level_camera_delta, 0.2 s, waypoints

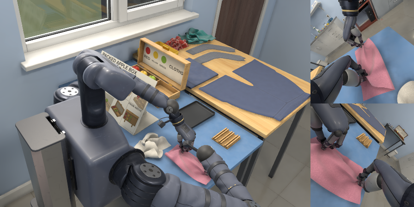R 309 1033 895, 0 100 -1, 65 1 76, 0, tips 13 37 124, 24 48 125, 6 50 125, -10 43 56, -22 42 51. L 207 1032 1020, 0 100 0, -81 0 59, 0, tips 13 -40 125, 23 -48 125, 6 -51 125, -10 -43 56, -22 -42 51. Base. Camera 1061, 4 60 80, 100 -7 0

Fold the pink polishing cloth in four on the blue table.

R510502512t506536481i495483492m498484490r500499501l501499501 L503502505t507462480i495516492m498518489r500500500l500500500 B500500500
